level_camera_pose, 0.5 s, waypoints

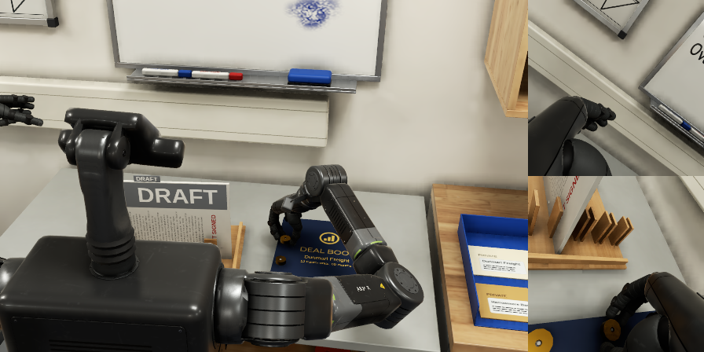R 48 893 1239, 1 100 -1, -70 1 72, 26, tips 13 27 124, 23 68 125, 6 67 124, -10 40 60, -21 39 54. L -508 571 1264, 85 30 43, 44 1 -90, 96, tips 15 12 123, 21 -106 124, 4 -106 125, -13 -107 122, -28 -104 102. Base. Camera 1823, 0 50 86, 100 1 0
R512723560501600499430501572026t500500500i500500500m500500500r500500500l500500500 L373643566585530543544501410096t500500500i500500500m500500500r500500500l500500500 B500500500

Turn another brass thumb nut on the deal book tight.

R512723560500600500403500477019t502503500i500497500m501498501r500500506l500500505
